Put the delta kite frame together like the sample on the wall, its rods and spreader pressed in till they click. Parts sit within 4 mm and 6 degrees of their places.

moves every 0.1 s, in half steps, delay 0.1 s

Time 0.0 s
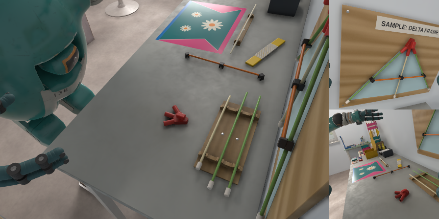C550 R440571304567507574572519433126t500425646i512574647m488574647e353622278 L528534395564510424425487435126t500575645i512426647m488426647e466538510

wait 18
R499504502497500501500t500501500i500499500m500499500 L499502497t500499500i500501500m500501500
R501518509481494499500t500509500i500491500m500491500 L494516489502502505500t500491500i500509500m500509500
R504536517462488498500t500512500i500488500m500488500 L486530480505502510500t500488500i500512500m500512500
R507550520446482496500t500511499i500489499m500489499 L481544471507502516500t500489500i500511500m500511500
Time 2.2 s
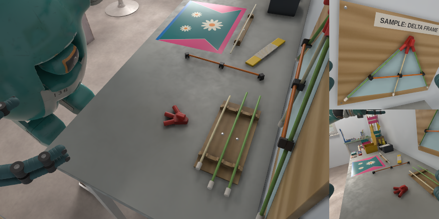C550 R440574305565514575574512434120t500431646i512568647m488568647e353621278 L527536394563512423425486436120t500569646i512432647m488432647e467538509

R509560521436476492500t500508499i500490499m500490499 L475554465510502519500t500492500i500511500m500511500
R513560516432470487500t500506500i500489500m500489500 L472562457512502520500t500494500i500511500m500511500
R520554510434466483500t500506500i500488500m500488500 L469568453513504522500t500494500i500511500m500511500
R526550504434462481500t500506500i500488499m500488499 L465574452514502525500t500494500i500511500m500511500
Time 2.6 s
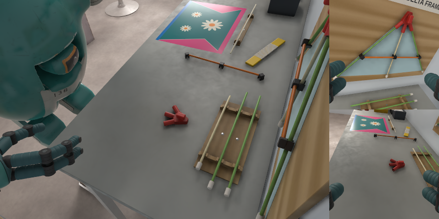C550 R442587309553546572585477452095t500442646i512554647m488554647e358615272 L521549386559527424426480436095t500558646i512446647m488446647e478543505

R530544501437460480500t500507500i500488494m500488494 L465574452514500525500t500493500i500511496m500511496
R534540496442458478500t500508500i500487489m500487489 L465574452514500525500t500492499i500511491m500511491
R536536495445456476500t500509500i500487486m500487486 L464576454516500525500t500492500i500513485m500513485e567542423
R542532493445452476500t500509496i500489490m500489490 L462576453518500526500t500491496i500511488m500511488
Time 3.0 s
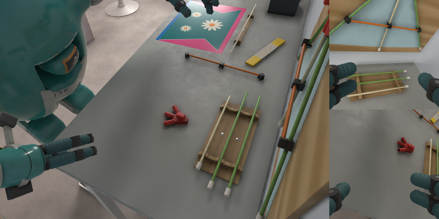C550 R449598308541569560587451497069t500450646i512536638m488536638e368608267 L513566375552546428430473433071t500550646i512461641m488461641e497556490

R546526492446450475500t500509492i500490495m500490495 L462576455518498526500t500491493i500511493m500511493
R550524492447448475500t500509488i500491498m500491498 L464576456520496525500t500491489i500510497m500510497
R551522490449446476500t500512487i500488499m500488499e547462490 L463574458520496525500t500488487i500506499m500506499
R552518488451444477500t500510492i500495500m500495500e546462492 L460574459522496526500t500490491i500505500m500505500
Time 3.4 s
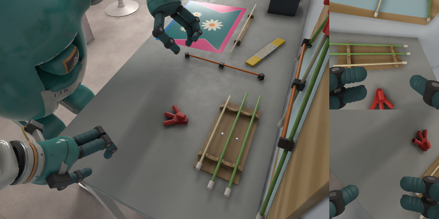C550 R459604306535584543568446550043t500463636i512524631m488524631e381602264 L505584366542565436437470428045t500537637i512475631m488475631e509564471

R551516490452444479500t500508496i500495500m500495500 L460576459523494524500t500492495
R551514490453444482500t500506499i500497500m500497500 L460574459524494522500t500494499i500502500m500502500
R551510490453442482500t500505500 L461570461524494522500t500495500
R550508492453440484500t500508500e540462501 L464564465524496520500t500495500
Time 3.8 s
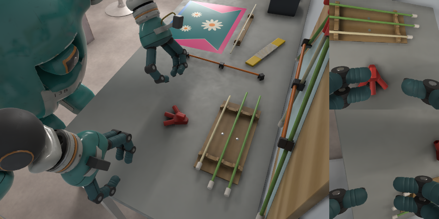C550 R471608303533591525530465589026t500474629i512517631m488517631e392596264 L496601357531581451446473420031t500527630i512478631m488478631e514571450

R549506491454440486500e538462502 L469558469523496518500t500494499i500503499m500503499
R547504490455438489500t500505500e542476508 L473548475520496514500t500498500i500501500m500501500
R545504494454438491500t500501499i500498499m500498499e541482510 L478538481515498510500i500499500m500499500
R543498493454438493500t500506496i500494497m500494497 L489520489i500499500m500499500
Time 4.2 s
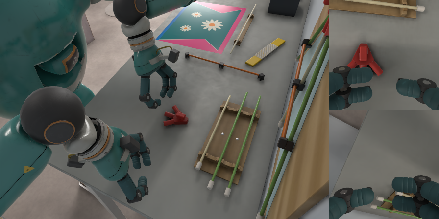C550 R481609300533594508483498599019t500481630i512516631m488516631e402589265 L489613351522592466451480415025t500522629i512480630m488480630e513576434

R541496494455438495500t500502499i500498499m500498499 L497506497501500503500
R538496496456438498500t500500501i500502501m500502501
R536494497454438502500
R530492499454438503500
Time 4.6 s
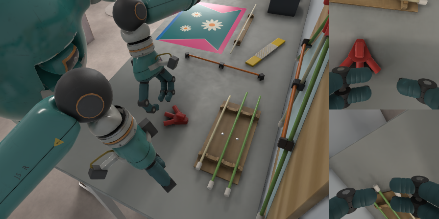C550 R490608299536593491441530575015t500483628i512515630m488515630e410584267 L488614350520593468452481415026t500522630i512479630m488479630e513577431

R526490499457444505500
R515492499474466505500
R504498500490488503500
hold
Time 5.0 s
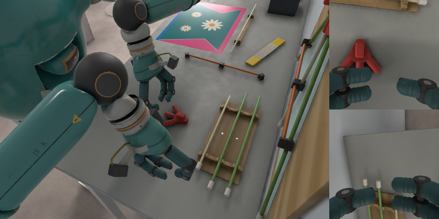C550 R495607298537591480420542542017t500482629i512516630m488516630e416580269 L488614350520593468452481415026t500522630i512479630m488479630e513577431

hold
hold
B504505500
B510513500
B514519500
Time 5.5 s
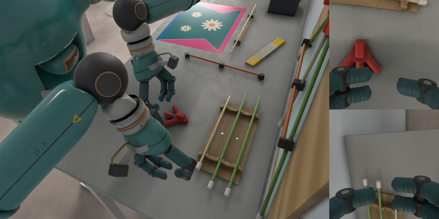C550 R495607298537591480420542542017t500482629i512516630m488516630e417580269 L489614350520593468452481415026t500522630i512479630m488479630e513577432

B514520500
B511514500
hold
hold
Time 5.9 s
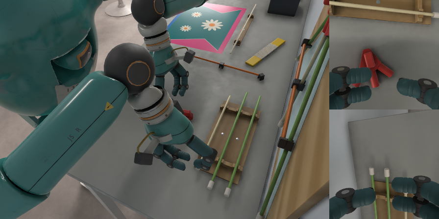C550 R505607303537591480420542542017t500482629i512516630m488516630e426580273 L498615355520593468452481415026t500522630i512479630m488479630e522577436

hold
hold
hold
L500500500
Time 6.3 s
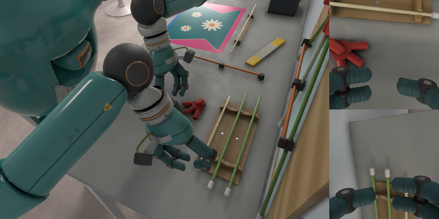C550 R504607302537591480420542542017t500482629i512516630m488516630e426580273 L498614354520593468452481415026t500522630i512479630m488479630e522577436

hold
hold
hold
L510504506502486507500
L522506511505472515500
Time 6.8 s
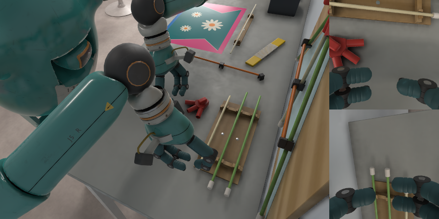C550 R504607302537591480420542542017t500482629i512516630m488516630e426580273 L498614354520593468453481414026t500522630i512479630m488479630e522577436

L525508512506468517500
L525508514506468517500
L525508514507466516500
L525508514508466514500
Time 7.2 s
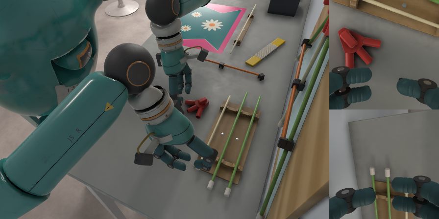C550 R504607302537591480420542542017t500482629i512516630m488516630e426580273 L503616358514596477478480404026t500522630i512479630m488479630e522578438

L523508513508466514500
L525506514508466512500
L525508512508466512500
L524508511508468512500
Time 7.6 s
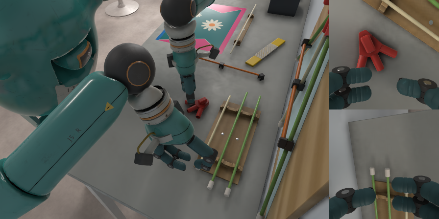C550 R504607302537591480420542542017t500482629i512516630m488516630e426580273 L509618361509599486505485401026t500522630i512479630m488479630e522579438

L523508513509468510500
L525508514510466508500e502486501
L525512514510466508500e503476503
L524516511510468508500e501488503
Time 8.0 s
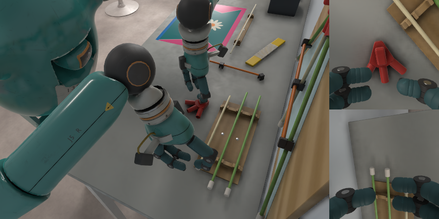C550 R504607302537591480420542542017t500482629i512516630m488516630e426580273 L514620364504600494531494405026t500522630i512479630m488479630e522578439

L518532509509474505500e499506497
L510548506506484502500
L505548504
L502534501
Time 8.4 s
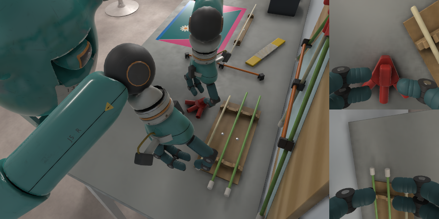C550 R504607302537591480420542542017t500482629i512516630m488516630e426580273 L517628366500600500547500412026t500522630i512479630m488479630e522579439

L500520500500500500500
hold
hold
Lt500495500i500504500m500504500
Li500505500m500505500
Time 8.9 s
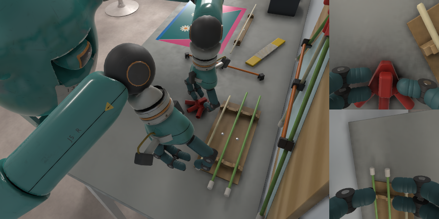C550 R504607302537591480420542542017t500482629i512516630m488516630e426580273 L517631366500600500547500412026t500522630i512479630m488479630e522581439

Lt500495500i500505500m500505500
Lt500497500i500505500m500505500
Lt500497500i500505500m500505500
Li500505500m500505500
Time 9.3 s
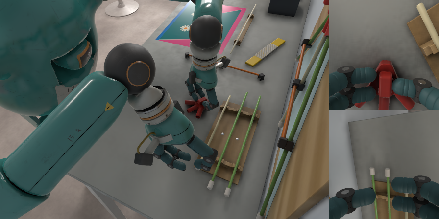C550 R504607302537591480420542542017t500482629i512516630m488516630e426580273 L517631366500600500547500412016t500517630i512484630m488484630e522581439

Lt500497500i500505500m500505500
Lt500498498i500503499m500502499
Lt500489493i500508495m500508495
Lt500482487i500514491m500514491
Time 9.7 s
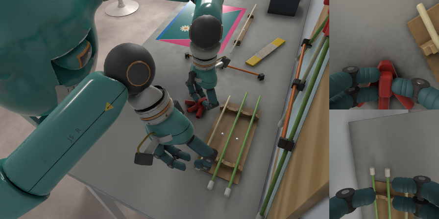C550 R504607302537591480420542542017t500482629i512516630m488516630e426580273 L517631366500600500547500412011t500516630i512488631m488488631e522581439

Lt500481486i500516490m500516490
Lt500480486i500517490m500517490
hold
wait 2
R506504517 L499478502
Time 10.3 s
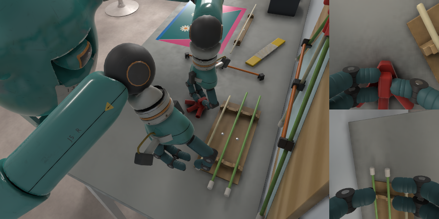C550 R504607302537591480420542542017t500482629i512516630m488516630e426580273 L517631366500600500547500412008t500514629i512488630m488488630e522581439

R512510535 L501458509500496500500
R517512550 L505464536500486500500
R522514560 L509482566500476500500
R526518572e550498537 L511492588500470500500
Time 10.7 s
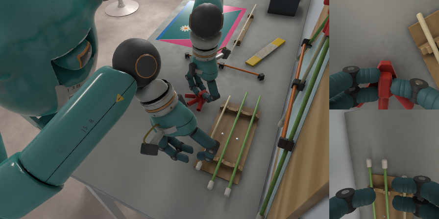C550 R507608309537591480420542542017t500482629i512516630m488516630e430581276 L517625369500600500551500414008t500514629i512488630m488488630e523578443

R529520580e553488540 L511496599499464502500
R530520583502500501500e555496547 L512500601501464503500
R529522584 L512502597502466501500
R528522582 L509512581500470500500
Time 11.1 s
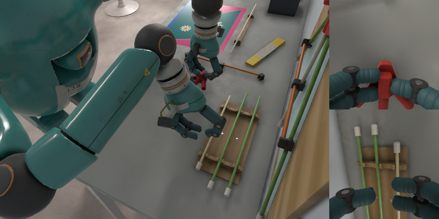C550 R513613326537591480420542542017t500482629i512516630m488516630e442580285 L520624390500600500571500430008t500514629i512488630m488488630e521576464

R528520577 L508524563500476500500
R524516565 L504534534502488501500
R519514555 L503536510
R517512545502498501500 L500524500
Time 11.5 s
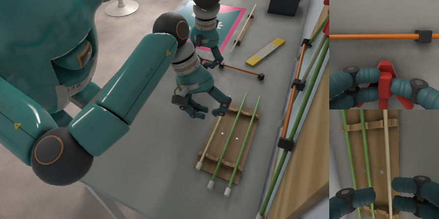C550 R519617343536591481419541543017t500482629i512516630m488516630e452582298 L522629404500600500582500443008t500514629i512488630m488488630e517575478

R512510535
R505504519500500500500
hold
hold
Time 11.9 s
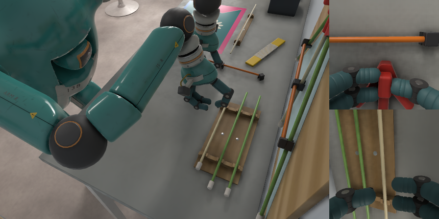C550 R522619350536591481419541542017t500482629i512516630m488516630e456583304 L522632404500600500582500443008t500514629i512488630m488488630e517576478

hold
R507518494
R514536491
R518546488500498500500
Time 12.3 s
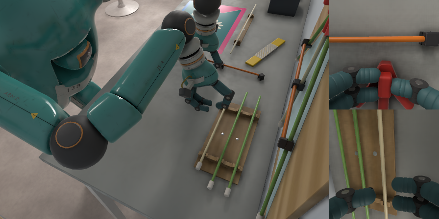C550 R523622350536591481419541543017t500482629i512516630m488516630e456584304 L522632404500600500582500443008t500514629i512488630m488488630e517576478

R518546488
R515538489
R512530492
R506516496
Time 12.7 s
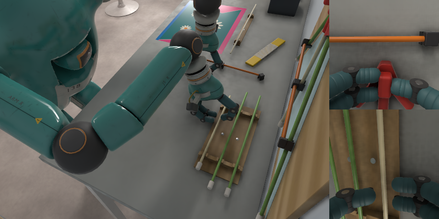C550 R526631347536591481419541542017t500482629i512516630m488516630e455588304 L522632404500600500582500443008t500514629i512488630m488488630e517576478

hold
hold
Rt500505500i500496500m500496500
Ri500495500m500495500
Rt500505500i500495500m500495500
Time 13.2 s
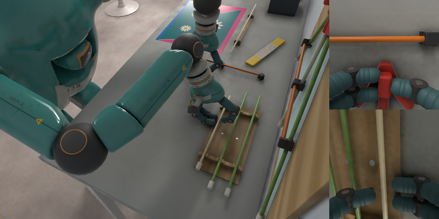C550 R527632347536591481419541542015t500483629i512516630m488516630e455589304 L522632404500600500582500443008t500514629i512488630m488488630e517576478

Rt500503500i500495500m500495500
Rt500503500i500495500m500495500
Rt500503500i500495500m500495500
Rt500501500i500495500m500495500
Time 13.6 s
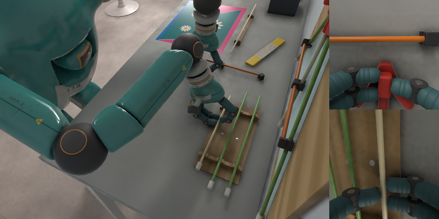C550 R527632347536591481419541542004t500488629i512509631m488509631e455589304 L522632404500600500582500443008t500514629i512488630m488488630e517576478

Rt500501499i500498499m500499499
Rt500506495i500496496m500496496
Rt500511492i500492494m500492494
Rt500511493
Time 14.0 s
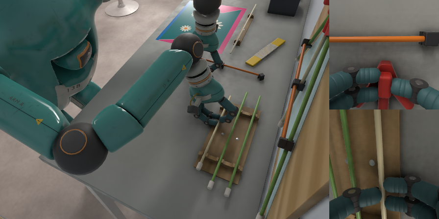C550 R527632347536591481419541542001t500489629i512507630m488507630e455589304 L522632404500600500582500443008t500514629i512488630m488488630e517576478

Rt500509495m500492496
Rt500509495i500492496
Rt500510495i500491496m500491496
Rt500511494i500491495m500491495
R501498498t500511493i500490495m500490495 Lt500481487i500518489m500518489
R501480498t500512492i500489494m500489494
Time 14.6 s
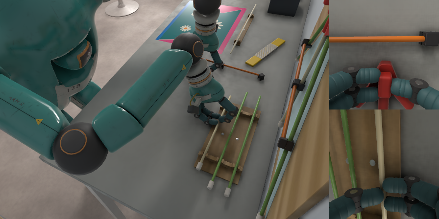C550 R527632347536591481419541542000t500491629i512507630m488507630e455589304 L522632404500600500582500443008t500514629i512488630m488488630e517576478

R499458502
R487444512503502503500t500513491i500489493m500489493 L500502500
R470444523504504506500
R447464542507506509500t500514490i500488492m500488492e509472505
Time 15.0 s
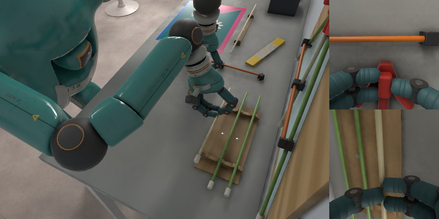C550 R525622348535592482419539543000t500491629i512506630m488506630e456585304 L522632404500600500582500443008t500514629i512489630m488489630e517576478

R428492558509508514500e507466503
R420504561509510514500e507458503
R423510560511510517500e508468507
R437522553512510520500t500515489i500487491m500487491e509488514
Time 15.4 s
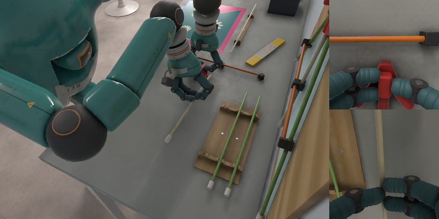C550 R509620361525596486419529550000t500491629i512506630m488506630e457578304 L522632404500600500582500443008t500514629i512489630m488489630e517576478

R453536544511508521500e508498514
R471538530510504519500t500516488i500486491m500486491e506508513
R486534518507502516500e503516510
R494524510505502510500
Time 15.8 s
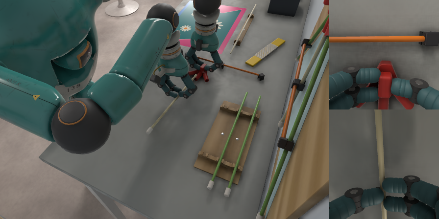C550 R499627369511599493418513556000t500491629i512506630m488506630e459577307 L522632404500600500582500443008t500514629i512489630m488489630e517576478

R499508504t500517487i500485490m500485490
hold
Rt500518486i500484489m500484489
R500502500
R497516501
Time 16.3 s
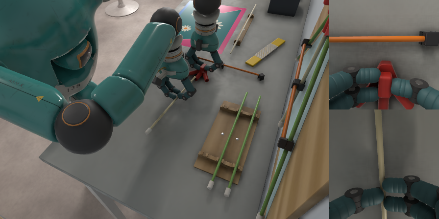C550 R499629370508600494418510557000t500491629i512506630m488506630e459578308 L522632404500600500582500443008t500514629i512489630m488489630e517576478

R496530500501500498500t500519485i500483488m500483488
R499526504
R502516505t500520484
R505508508
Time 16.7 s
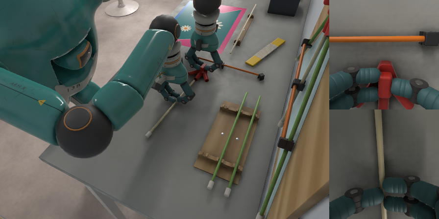C550 R498634370509599495418510557000t500491629i512506630m488506630e459581308 L522632404500600500582500443008t500514629i512489630m488489630e517576478

R506502511i500482487m500482487
R509500516
R512500520
R517500522
